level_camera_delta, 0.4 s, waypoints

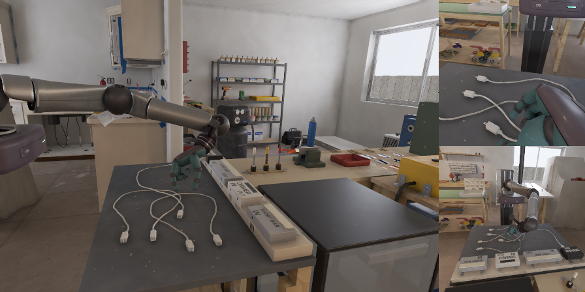R -93 319 753, 8 83 -55, -99 0 -14, 22, tips 15 21 124, 15 73 125, 7 43 74, -10 40 66, -21 39 59. Base. Camera 394, 1 25 97, 100 -3 0

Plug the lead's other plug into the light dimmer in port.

R499520467499520500499t500500500i500500500m500500499r500500500l500500499 B500500500
